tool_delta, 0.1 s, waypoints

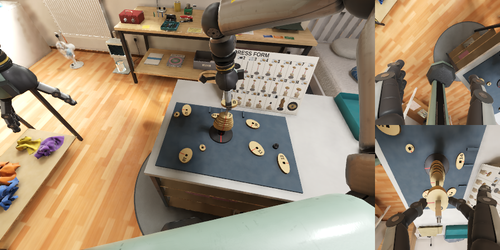R 165 447 467, 27 96 -4, 14 0 99, 41, tips 0 -30 145, 23 88 141, 0 29 147, -23 82 143. L -426 348 322, -1 100 1, 82 0 57, 126, tips 0 76 145, 23 -74 147, 0 -74 147, -23 -74 147. Base. Camera 680, 0 79 61, 100 0 0

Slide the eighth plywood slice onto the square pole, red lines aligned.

R507500519500484499485t500505499i500504497m500491498r500501500 L500499500500500500500 B500500500
